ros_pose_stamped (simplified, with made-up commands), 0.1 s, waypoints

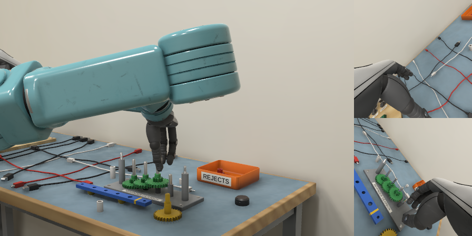R 481 -223 108, 8 3 -100, 94 33 8, 25, tips 15 27 124, 24 66 126, 7 67 125. L 459 292 206, 0 0 -100, -100 0 0, 96, tips 15 12 123, 21 -106 124, 4 -106 125. Base. Camera -269 -860 375, 77 61 -17, 62 -78 -1
right_pose: {position: {x: 0.4811, y: -0.2234, z: 0.1077}, orientation: {x: 0.577, y: 0.816, z: 0.034, w: 0.023}}
right_gripper: {position: 0.0248}
right_thumb: {thumb_x: 0.0150, thumb_y: 0.0268, thumb_z: 0.1244}
right_index: {index_x: 0.0235, index_y: 0.0665, index_z: 0.1257}
right_middle: {middle_x: 0.0068, middle_y: 0.0666, middle_z: 0.1251}
left_pose: {position: {x: 0.4593, y: 0.2921, z: 0.2059}, orientation: {x: 0.707, y: -0.707, z: 0.000, w: 0.001}}
left_gripper: {position: 0.0960}
left_thumb: {thumb_x: 0.0152, thumb_y: 0.0120, thumb_z: 0.1231}
left_index: {index_x: 0.0212, index_y: -0.1057, index_z: 0.1242}
left_middle: {middle_x: 0.0041, middle_y: -0.1062, middle_z: 0.1253}
base: {forward: 0.0000, left: 0.0000, turn_left: 0.000}

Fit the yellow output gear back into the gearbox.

right_pose: {position: {x: 0.4568, y: -0.2541, z: 0.0927}, orientation: {x: 0.576, y: 0.817, z: 0.031, w: 0.022}}
right_gripper: {position: 0.0252}
right_thumb: {thumb_x: 0.0151, thumb_y: 0.0266, thumb_z: 0.1244}
right_index: {index_x: 0.0235, index_y: 0.0664, index_z: 0.1257}
left_pose: {position: {x: 0.4601, y: 0.2923, z: 0.2055}, orientation: {x: 0.708, y: -0.707, z: 0.000, w: 0.000}}
base: {forward: -0.0002, left: 0.0002, turn_left: 0.000}
